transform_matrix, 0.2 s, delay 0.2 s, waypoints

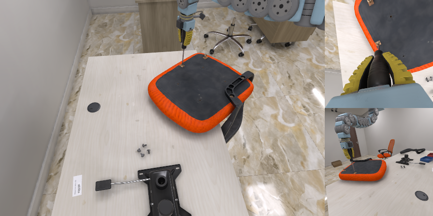R 790 93 234, 0 1 -100, -99 -10 0, 17. Base. Camera -19 592 854, 57 -26 -78, -43 -90 -2
matrix: 0.104 -0.995 -0.001 0.790 -0.995 -0.104 0.006 0.093 -0.006 0.000 -1.000 0.234; gripper: 0.017
base: 0.000 0.000 0.000

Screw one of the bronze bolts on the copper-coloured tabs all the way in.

matrix: -0.726 -0.687 0.002 0.790 -0.687 0.726 0.001 0.093 -0.002 -0.001 -1.000 0.232; gripper: 0.004
